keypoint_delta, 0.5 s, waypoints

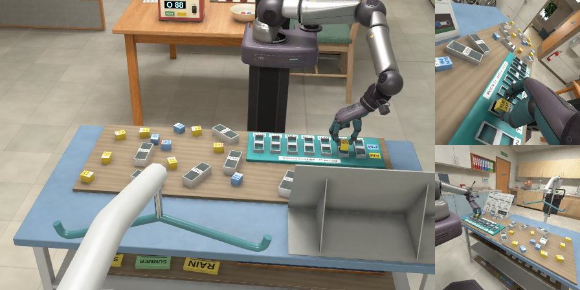R 413 962 1482, 0 100 0, -100 0 10, 21, tips 15 29 124, 24 65 125, 6 66 125, -10 42 56, -22 41 51. Base. Camera 1037, 0 55 83, 100 0 0

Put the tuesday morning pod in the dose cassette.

R501513498485500501514500498t501513496i499494499m500494498r500500500l501499501 B500500500
